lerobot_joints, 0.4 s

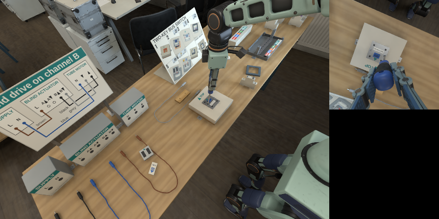R joints -20 23 -29 100 11 62 129, 500 -36 220, -2 -2 -100, -62 79 0, 31. Torso joints 406. Base. Camera 284 413 743, 45 -34 -83, -72 -68 -12
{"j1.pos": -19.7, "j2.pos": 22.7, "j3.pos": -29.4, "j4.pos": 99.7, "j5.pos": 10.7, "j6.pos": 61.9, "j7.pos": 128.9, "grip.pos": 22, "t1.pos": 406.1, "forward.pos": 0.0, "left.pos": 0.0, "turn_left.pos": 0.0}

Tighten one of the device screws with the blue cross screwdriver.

{"j1.pos": -14.7, "j2.pos": 19.7, "j3.pos": -22.6, "j4.pos": 100.5, "j5.pos": 6.8, "j6.pos": 61.0, "j7.pos": 94.8, "grip.pos": 18, "t1.pos": 406.4, "forward.pos": 0.0, "left.pos": -0.1, "turn_left.pos": 0.0}
